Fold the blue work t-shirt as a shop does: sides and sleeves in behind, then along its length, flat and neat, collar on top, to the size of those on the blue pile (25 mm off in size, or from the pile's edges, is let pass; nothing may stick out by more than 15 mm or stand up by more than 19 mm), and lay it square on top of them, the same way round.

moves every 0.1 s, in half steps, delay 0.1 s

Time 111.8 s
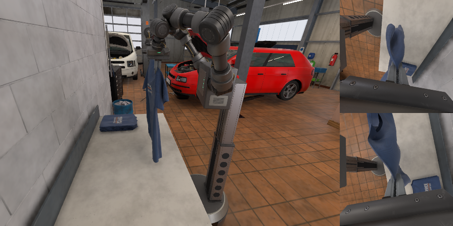C523 R464536559507594467402500478003e519475622 L483536473495597525403500477003e541481422

hold
hold
hold
hold
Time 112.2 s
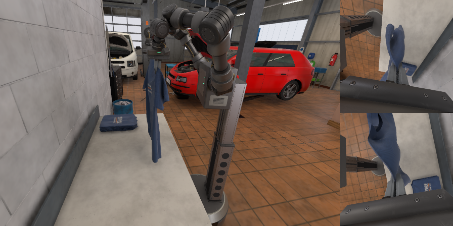C523 R464536559507594467403500478003e519475622 L483536473495597525403500477003e541481422

hold
hold
hold
hold
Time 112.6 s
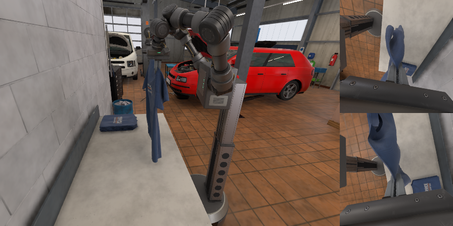C523 R464536559507594467402500478003e519475622 L483536473495597525403500477003e541481422

hold
hold
hold
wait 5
B498500501
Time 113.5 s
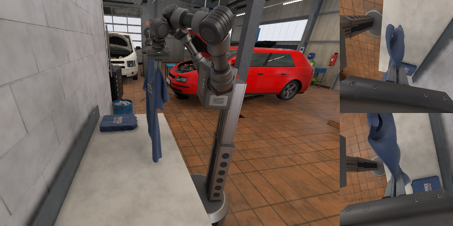C523 R464536559507594467402500478003e519475622 L483536473495597525403500477003e541481422

B490500504
B479500508
B467500512
B457499516
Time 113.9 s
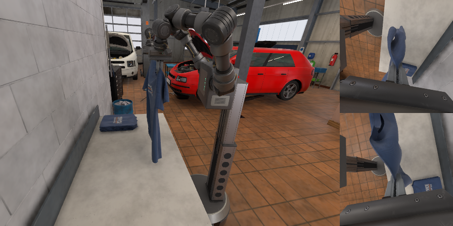C523 R467537558509594467403500476003e522475621 L488537472495597525403501476003e546481422

B449499520
B442499522
R506498499 B437499523
B433498525
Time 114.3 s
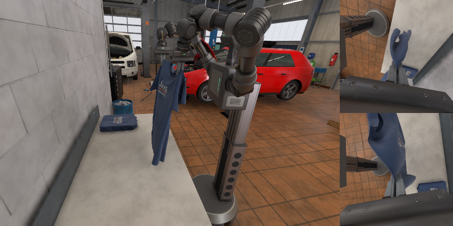C523 R495536549510594467405500470003e545475617 L521536465493597525405500470003e583481420

B431498526
B431498524
B433499524
B438499522
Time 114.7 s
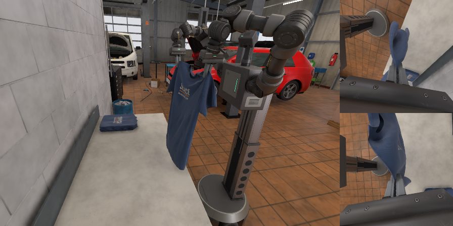C523 R524536543512594468407500463003e568475614 L556536461491597524407500463003e621481420

B443499521
B451499519
R490502503 B461499515
L491502500 B472499510
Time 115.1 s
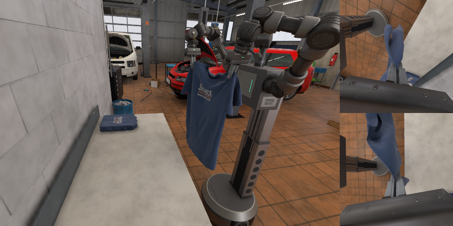C523 R546536540514594469409499458003e585475613 L583536460489597524410500457003e649481422

B482500506
hold
hold
hold
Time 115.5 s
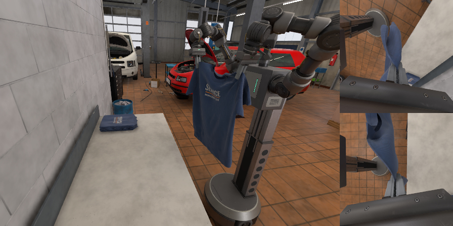C523 R550536540514594469410499457003e589475613 L587536460489597523410500457003e654481423

hold
hold
hold
hold
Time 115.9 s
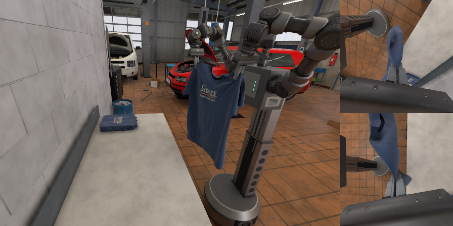C523 R549536539515594469410500457003e589475613 L586536460489597524410501457003e654481423

hold
hold
hold
hold
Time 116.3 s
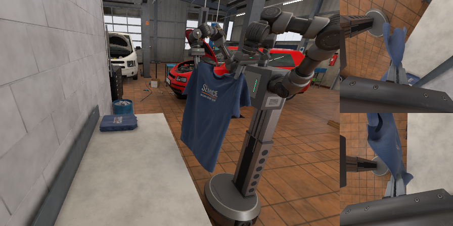C523 R549536539515594469410500457003e589475613 L586536460489597523410500456003e654481423

R503502501 L503502501
R504508500e500510500 L504508500e500510500
R503518501e500520500 L503518501e501520502
R500528500e502532499 L500528500e501530502
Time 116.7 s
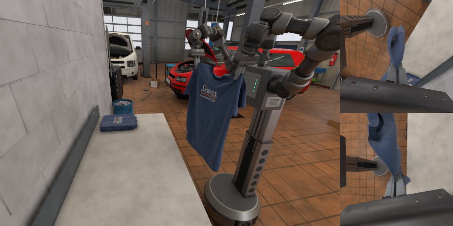C523 R549537539514594469410500457003e589475613 L587537460489597523410500457003e654482423

R498536501e502538499 L498536501e501536502
R498544501e500544500 L498544501e500544500
R500552500e498548501 L500552500e498548496
R500554500e496548502 L502554499e499552494
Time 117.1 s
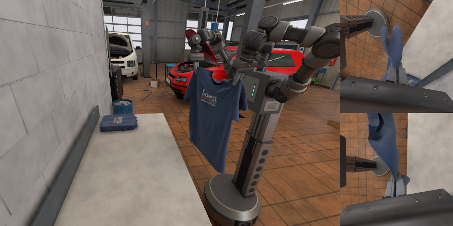C523 R549547539515594469410500457003e588485613 L586547460489597523410500457003e654492423

R500550500e496546502 L502550499e500548496
R501546502e499544503 L500546500e499546498
R503542501e501544502 L500542500e500544500
R501542502e500544500 L501542502e500544500
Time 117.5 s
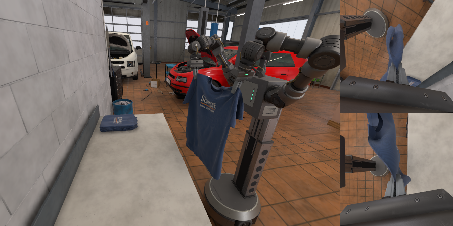C523 R549557539514594469410500457003e588495613 L586557460489597523410501456003e654502422

R500540500e500544500 L501540502e501542502
R500544500e500544500 L501542502e500542500
R502542499e502542499 L500542500e501542502
R503544501e500544500 L500544500e500544500
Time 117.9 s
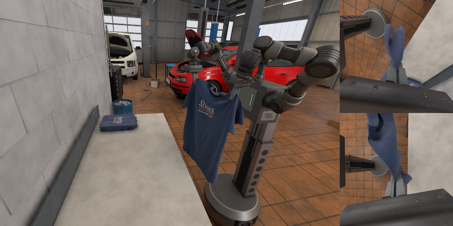C523 R549566539515594469410500457003e588504613 L587566460489597523410500456003e654511422

R501542502e500544500 L500544500e500544500
R501542502e500542500 L502542499e500542500
R500540500e502542499 L500540500e501542502
R500542500e500544500 L501542502e500544500
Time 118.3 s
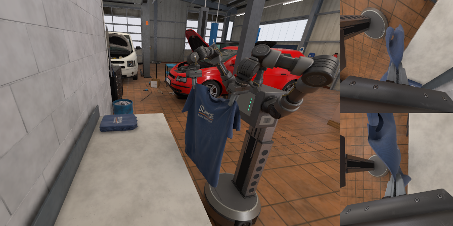C523 R549575540515594469410500457003e588513613 L586575460489597523410500457003e654519422

R500542500e500544500 L501542502e500544500
R500546500e500544500 L502544499e500544500
R501544502e500544500 L500542500e501544502
R501542502e500544500 L500544500e500544500
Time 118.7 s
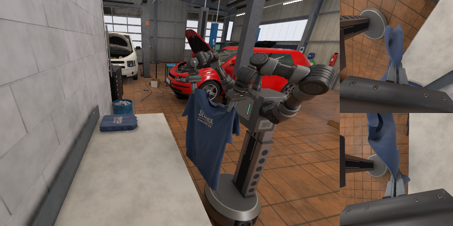C523 R549583539515594469410500457003e588519613 L587583460489597523410500457003e654526422

R501540502e500544500 L500542500e501542502
R500544500e500544500 L502544499e500544500
R502544499e500544500 L501544502e500544500
R502542499e500544500 L501544502e500544500
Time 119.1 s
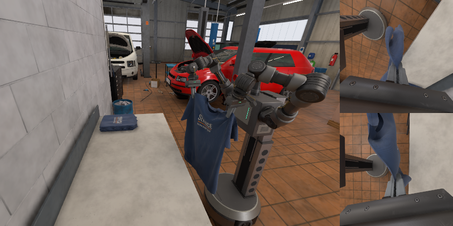C523 R549593539515594469410500457003e588530613 L587593460489597523410500456003e654537422

R500542500e500544500 L500542500e500544500
R501542502e500542500 L500540500e501542502
R501544502e500544500 L500542500e500544500
R500542500e500544500 L500542500e500544500
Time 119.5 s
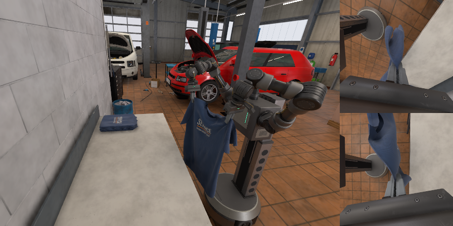C523 R549602540515594469410500457003e588539613 L586602460489597523410500457003e654546422

R500542500e502542499 L502542499e500544500
R500538500e504540498 L502538499e502540504
R501530502e505540497 L501532502e504536507
R501520502e504530498 L501520502e502526508
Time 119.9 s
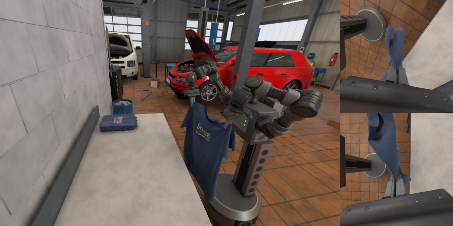C523 R549609539515594469410500457003e588546613 L587609460489597523410500456003e654553422

R500512500e502516499 L501512502e501514502
hold
hold
hold
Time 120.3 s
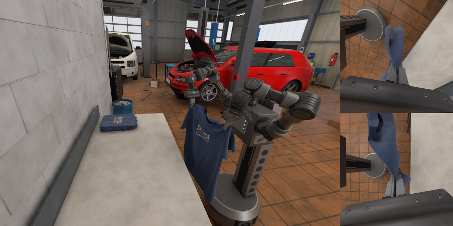C523 R549611539514594469410500457003e589550613 L587611460489597523410500456003e654556423

R501500502
hold
hold
hold
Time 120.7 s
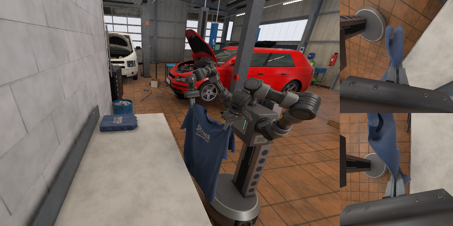C523 R549611540515594469410500457003e589550613 L587611460489597523410500456003e654556423

hold
hold
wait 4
R501500502500502500500
R502502504500506500500 L499500503
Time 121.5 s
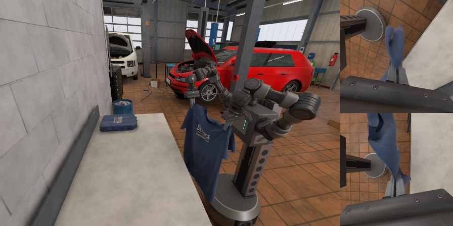C523 R549611540514594469410500457003e589550613 L587611460489597523410500456003e654556423

R502504508500510500500 L498504505500502500500
R502506513500516500500 L497506508
R503508514500520500500 L495510509501502502500
R503510516502522499500 L494510510503502501500
